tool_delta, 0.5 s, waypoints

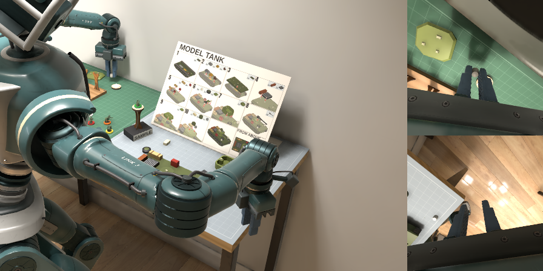R 168 790 807, 1 100 -1, 40 -1 -92, 26. L -304 848 1671, 0 100 0, 98 0 -17, 13. Base. Camera 888, 4 56 83, 100 -7 0

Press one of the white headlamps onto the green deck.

R500500500 L358614442500499498495
